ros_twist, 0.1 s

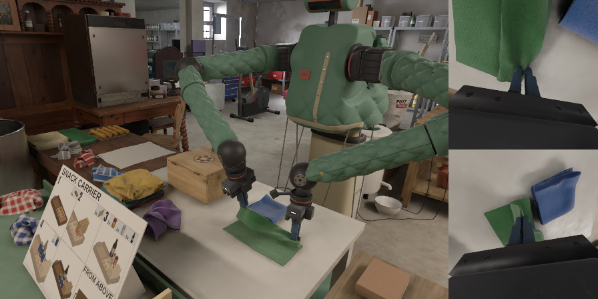R 689 149 86, -30 0 -95, -95 -1 30, 3. L 614 318 17, 8 3 -100, -94 -32 -9, 8. Camera 1325 798 616, -60 -72 -35, -77 63 2

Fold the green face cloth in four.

right_twist: {linear: {x: 0.000, y: 0.000, z: 0.000}, angular: {x: 0.00, y: 0.00, z: 0.00}}
right_gripper: {position: 0.003}
left_twist: {linear: {x: 0.004, y: 0.005, z: 0.002}, angular: {x: 0.00, y: 0.00, z: 0.00}}
left_gripper: {position: 0.005}
